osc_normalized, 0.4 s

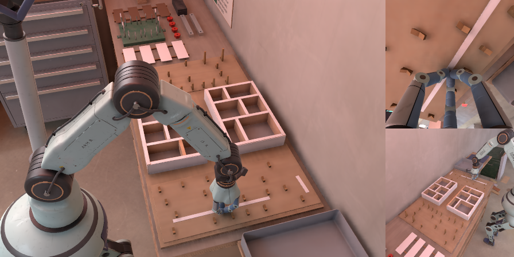R 454 -80 32, 0 -1 -100, 1 -100 1, 1, tips 0 -10 147, 5 6 146, -6 6 146. Base. Camera 197 -683 1079, 17 67 -72, 97 -25 0

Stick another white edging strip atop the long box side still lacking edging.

[0.000, 0.000, 0.019, 0.000, 0.000, 0.000, 1.00, 0.000, 0.000, 0.000, 0.000, 0.000, 0.000, 0.000, 0.000, 0.000, 0.000, 0.000, 0.000]
